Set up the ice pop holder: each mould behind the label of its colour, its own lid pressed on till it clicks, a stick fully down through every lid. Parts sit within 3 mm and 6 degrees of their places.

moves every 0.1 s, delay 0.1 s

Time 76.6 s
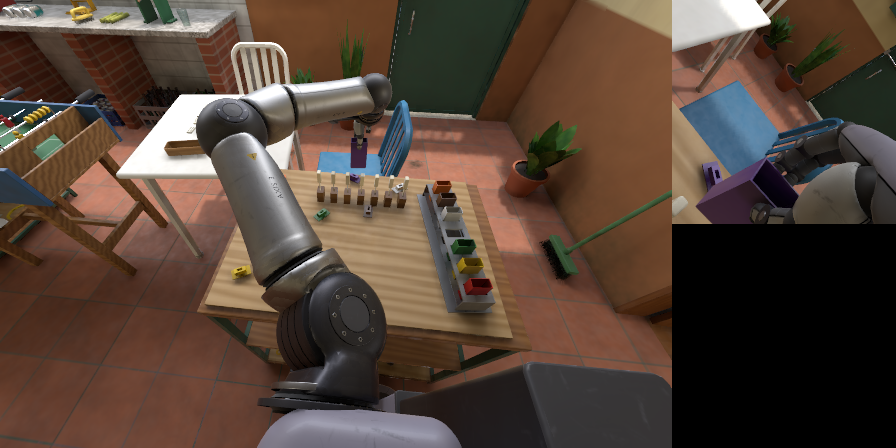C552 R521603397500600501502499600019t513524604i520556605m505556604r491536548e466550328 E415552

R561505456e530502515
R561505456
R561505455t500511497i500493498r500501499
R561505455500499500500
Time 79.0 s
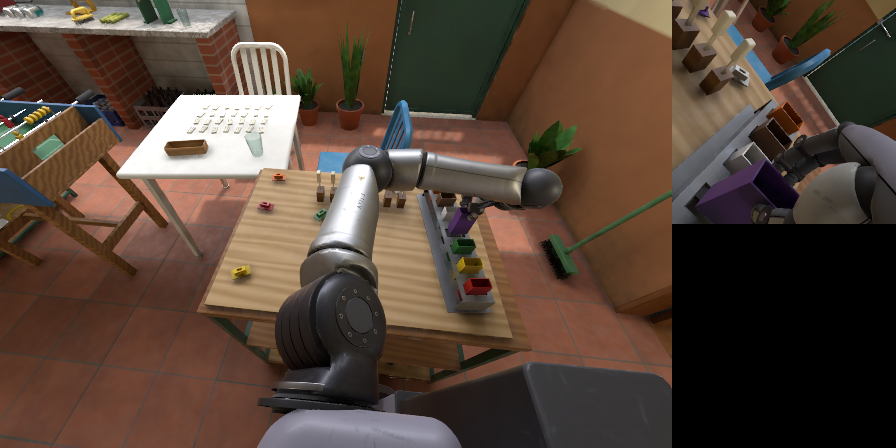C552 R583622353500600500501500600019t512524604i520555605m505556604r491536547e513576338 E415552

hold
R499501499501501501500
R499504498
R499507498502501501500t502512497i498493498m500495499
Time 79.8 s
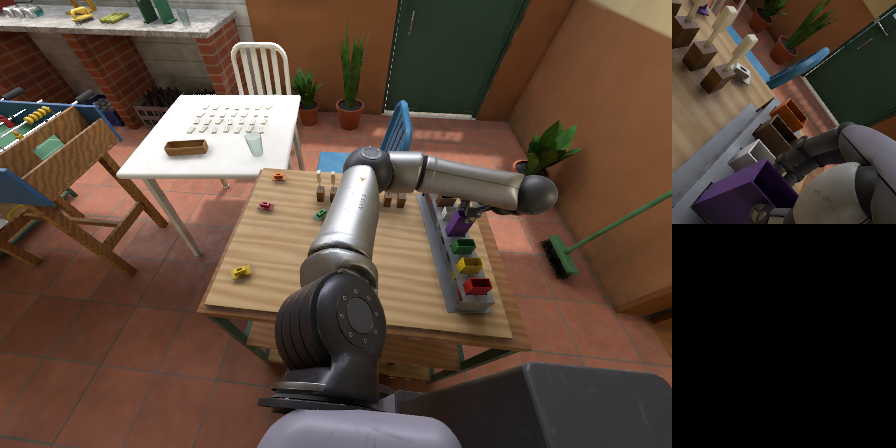C552 R583626352498600502503498600019t512524604i519556605m505556605r491536547e514577338 E415552

R499527499
R499525500
R499521500
R499515499
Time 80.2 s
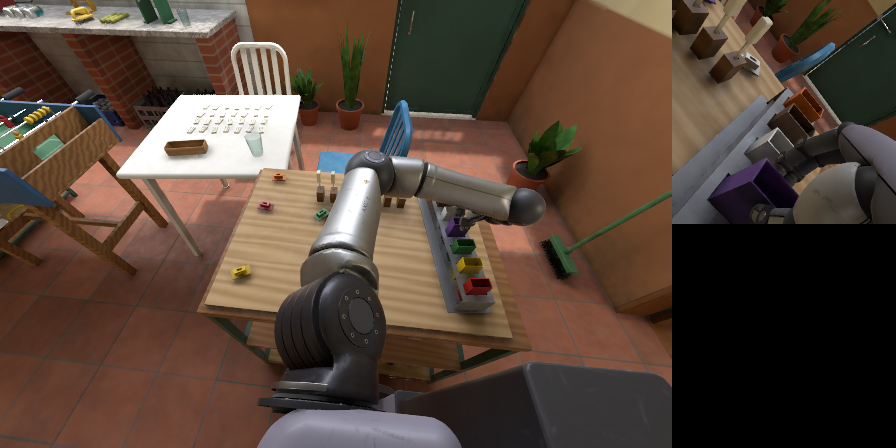C552 R583634353498600502503498600019t512524604i519556605m505556605r491536547e514579338 E415552

R499510499
hold
R499502499
hold
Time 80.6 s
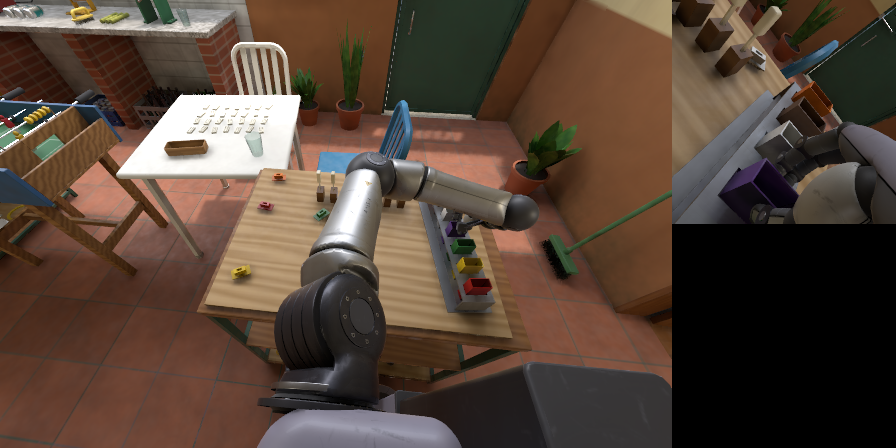C552 R583637353498600502503498600019t512524604i519556605m505556605r491536547e515579338 E415552

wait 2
Rt501509498i500495499m500496499
R499498499t500503500i500498500m500499500
Rt500499500i500501500m500501500
R499496499t500498500i500502500m500502500
R498486500t500497500i500503500m500503500
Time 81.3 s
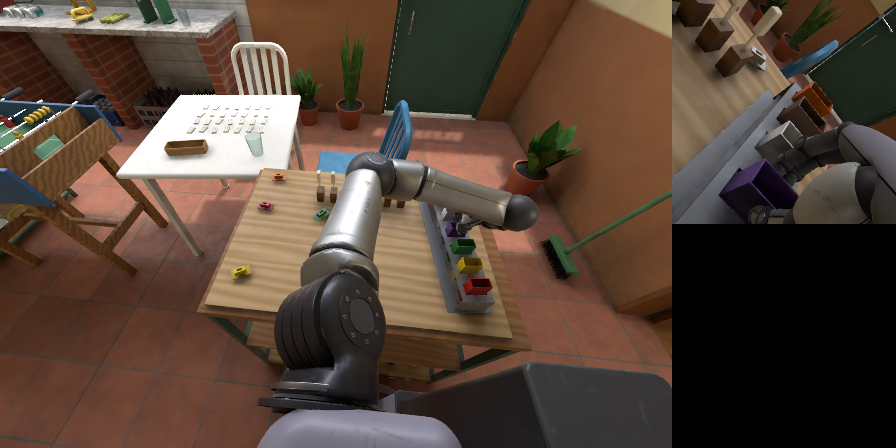C552 R583637352498600502503498600023t512522604i519557605m505557605r491536547e515579338 E415552

R495475501t500496500i500504500m500504500
R479469504t500496500i500504500m500504500r500499504
R460471509500501500500m500503500r500497505
R443479513500502500500t501498500r500498506
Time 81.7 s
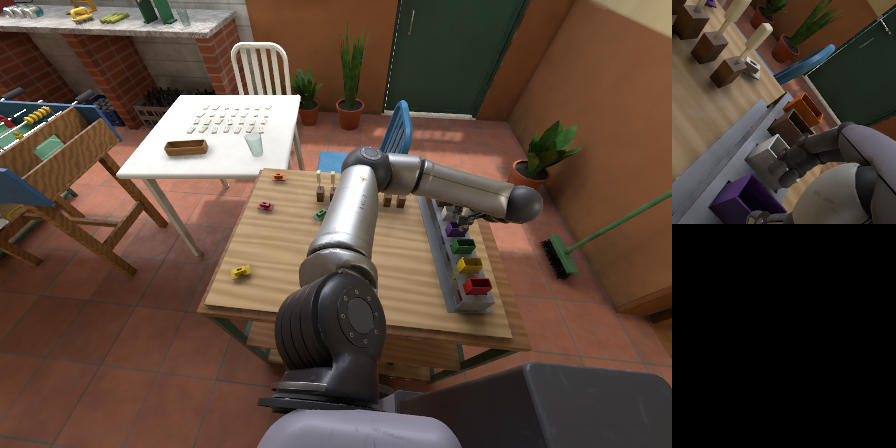C552 R578629354499600502503498600031t512518604i519561605m505562605r492535550e509575339 E415552

R433487516500502500500t501502500i500497500m500497500r500499505
R429494516500503500500t501506500i500498500m500498500
R428499516499503500500t500503500i500497500m500497500r500500502
R427502516499503500500t500504499m500498499
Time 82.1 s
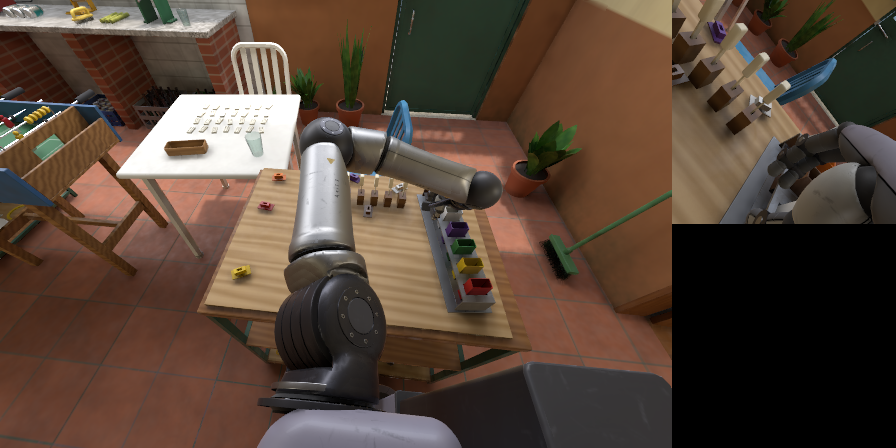C552 R558626359499600502506498600026t513521604i519559605m505560605r492534555e490561338 E415552

R427504517499503500500t500499500m500499500
R426504517499503500500
R427505517499503500500
R427505516499503500500
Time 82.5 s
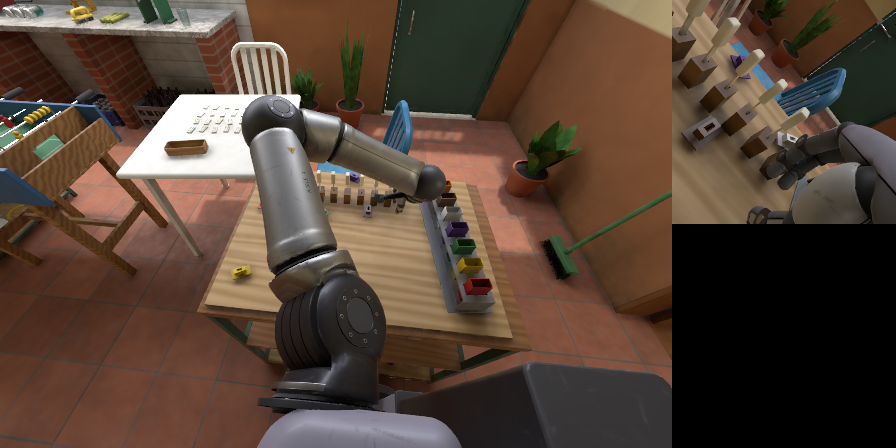C552 R536628365499600502510498600025t513521604i519558605m505559605r492534555e472550331 E415552

R427505516500503500500
R427505516500503500500
R427505517500503500500
R428506517500503499500e469486466
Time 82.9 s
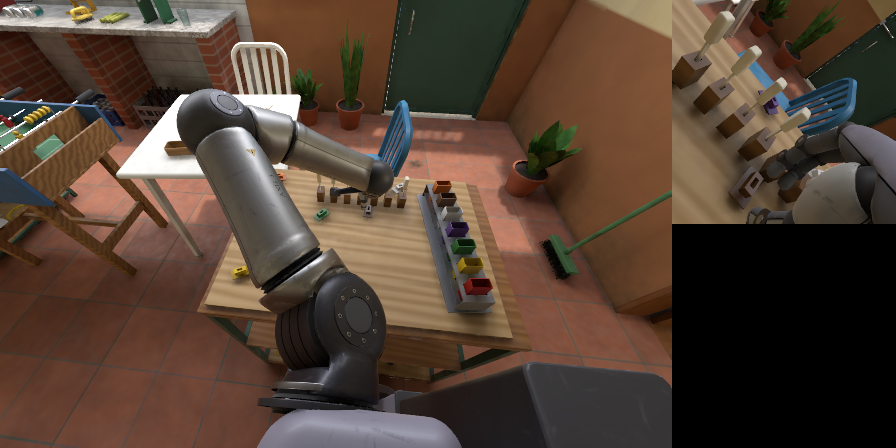C552 R514630370499600501513499599025t513520604i519558605m505559605r492534555e458545320 E415552

R428506517500504499500e475487468
R428505517e480488471
R428505517499503500500
R427505517500503500500
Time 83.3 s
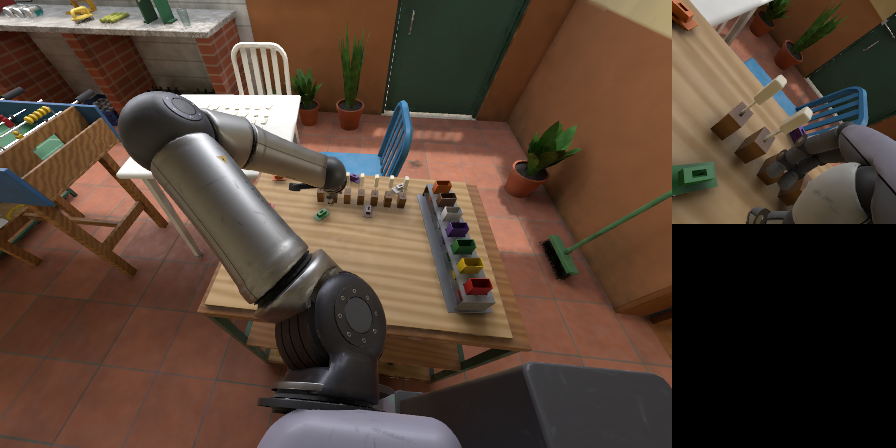C552 R492632376500600501517499599025t513520604i519558605m505559605r492534555e451541310 E415552

R428505517500504500500
R428506517500504500500
R428507517500503500500
R429509518500503500500
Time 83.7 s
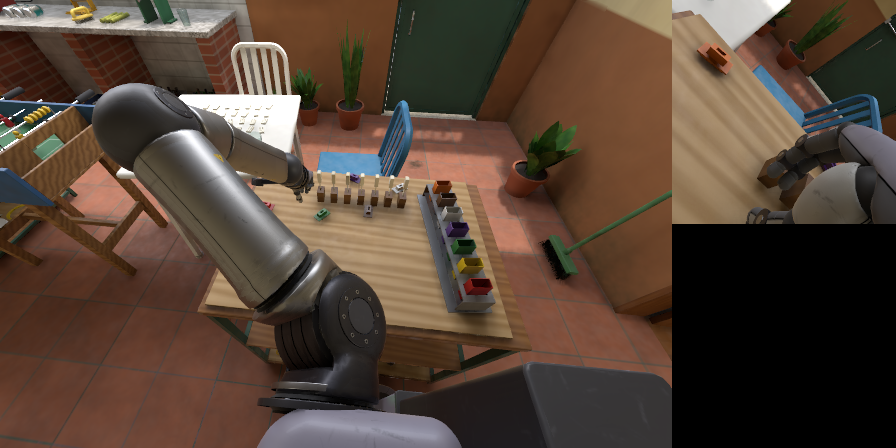C552 R469635382501600500521500598025t513520604i519558605m505559605r492534555e453537309 E415552

R430511518e521504524
R435515516501503501500e510516523
R443519513e499526519
R458523509500502500500e494529516
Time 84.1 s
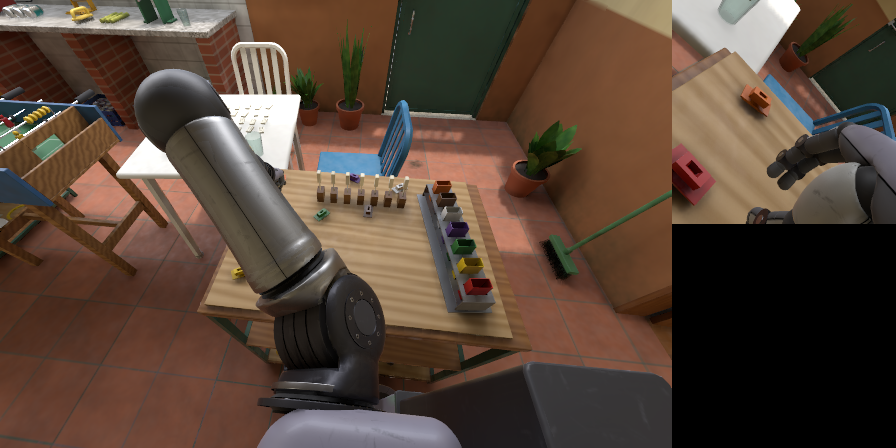C552 R448639387500600500523500597025t513520604i519558605m505559605r492534555e458539316 E415552

R472523506
R486517503
R494510500
hold
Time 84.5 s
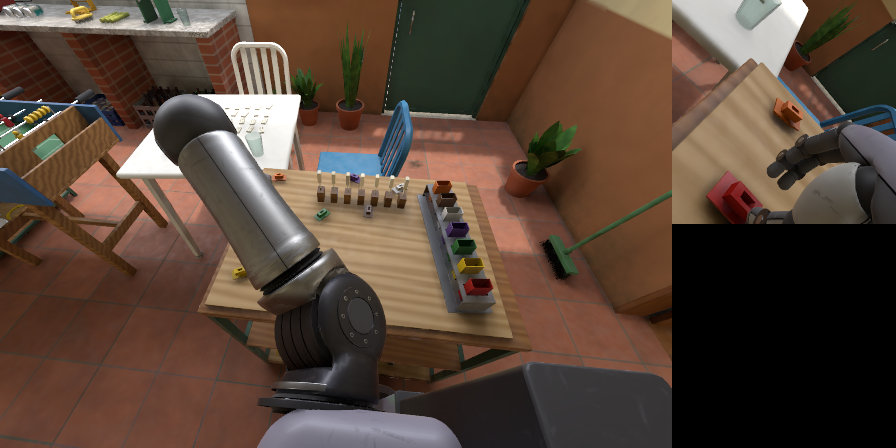C552 R442645389501600500524500597025t513520604i519558605m505559605r492534555e456546319 E415552

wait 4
R501499499
hold
hold
R502506500500500501500
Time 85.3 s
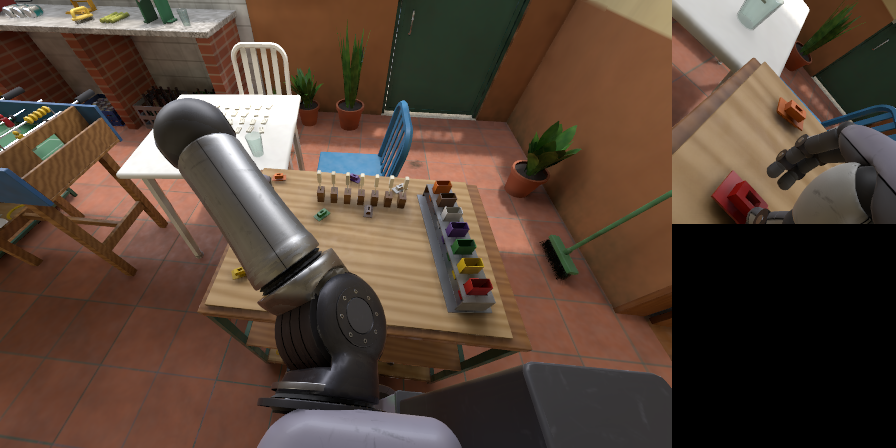C552 R441646389501600500524500597025t513520604i519558605m505559605r492534555e456547319 E415552

R502512501
R502517501
R501517500t500503500i501496500m500496500
R501513499t500504500i501495500m500495500
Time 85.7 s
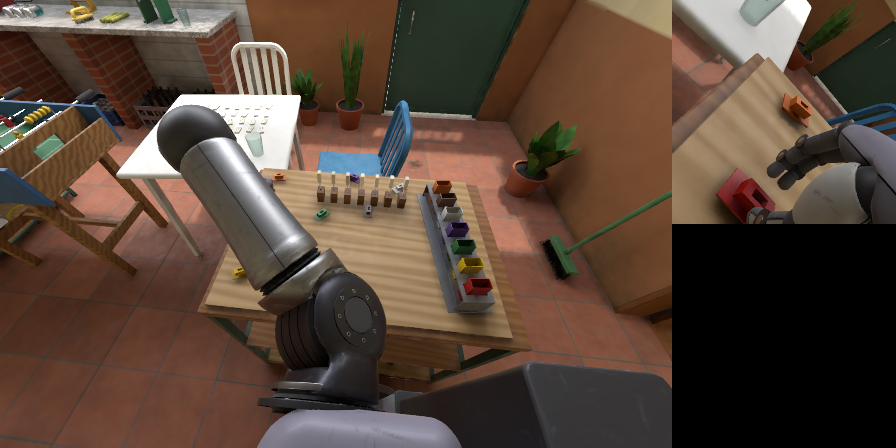C552 R442650389500600500524500597024t513521604i520557605m505558605r492534555e455550320 E415552

R500508499t500504500i500495500m500495500
R501504499t500504500i500495500m500495500
R500502499t499503500i500495500m500495500
Rt499504500i500495500m500495500
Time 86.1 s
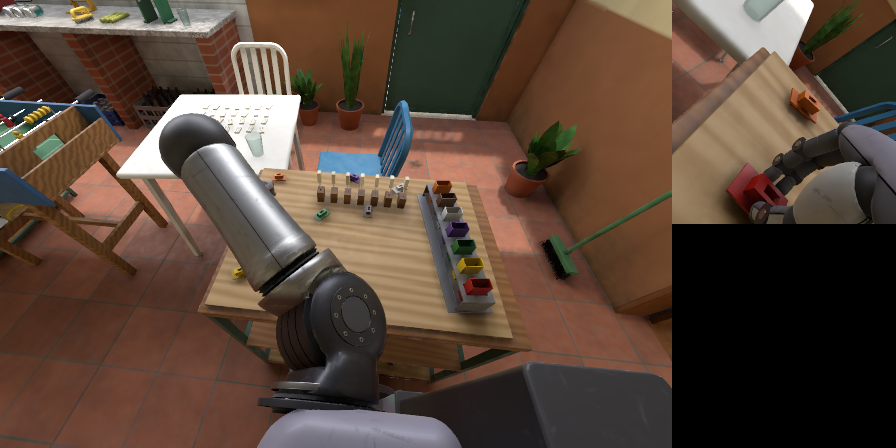C552 R442653389500600500524500597013t513526604i520551606m505551605r492534555e454552320 E415552

Rt499500500i500494500m500495500
Rt501504499i499498499m500498499
R501498499t501511497i499496498m500496498r500500498
R504488498500502500500t502518494i498494497m500494496
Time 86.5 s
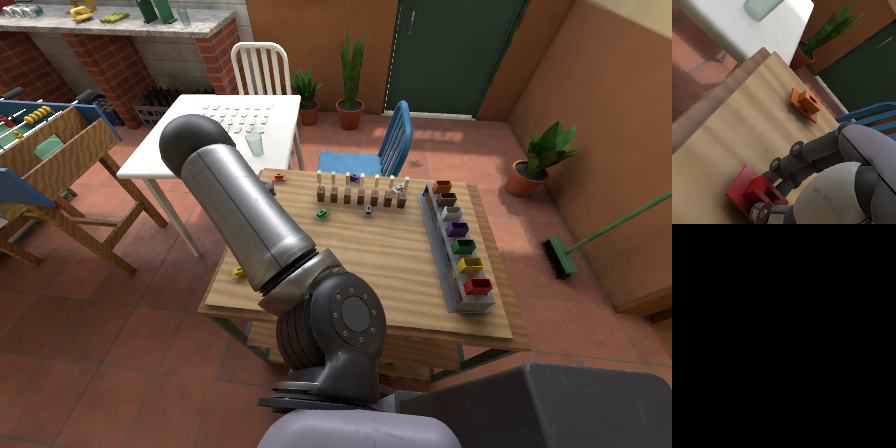C552 R442653389500600500524500597010t513526604i520549605m505549605r492534555e454552320 E415552

R509476497501506500500t502518494r500500497
R519465495501511500500i498491497m499492496
R530461493500516500500r500500498e515466492
R537462491500521500500r500500498e517467493
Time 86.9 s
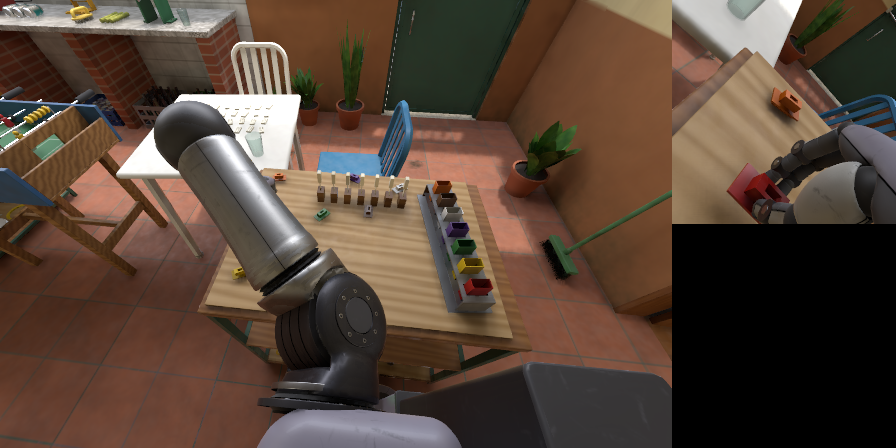C552 R446644388500600500533500594009t513527604i520549606m505549605r492534552e457545318 E415552

R540465491500524500500r500500498e518470493
R541469490500525500500e518474495
R541471490500526500500r500501498e518477495
R541472490499526500500e518479496
